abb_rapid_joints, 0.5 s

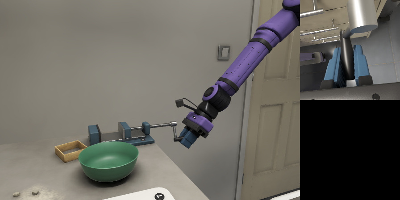R joints 18 62 45 117 12 6 -96, 729 210 884, 0 65 -76, 100 0 0, 15. Camera 129 556 1176, 92 -34 -21, -34 -94 0
MoveAbsJ [18.2,62.4,45.2,116.5,11.7,5.6,-96.2], vmax, fine, tool0;
g_MoveTo 14.8;

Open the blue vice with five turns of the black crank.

MoveAbsJ [16.7,54.7,44.0,108.3,16.2,18.5,-94.6], vmax, fine, tool0;
g_MoveTo 9.7;
